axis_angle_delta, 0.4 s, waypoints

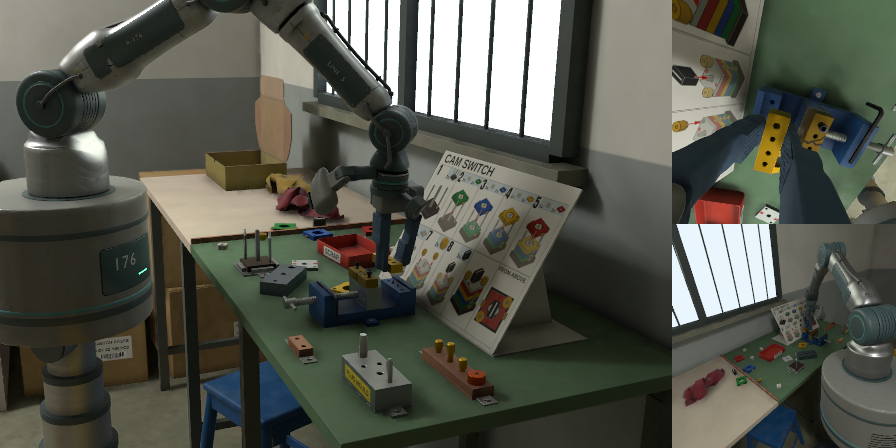R 644 119 96, -6 6 -100, -71 -70 0, 24. Base. Camera 1056 -1119 509, -37 90 -25, 92 38 1

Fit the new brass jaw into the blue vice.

position: 1.6 0.4 -2.8; rotation: -0.21 0.32 -0.92 0.5; gripper: 1.2
base: 0.0 0.0 0.0
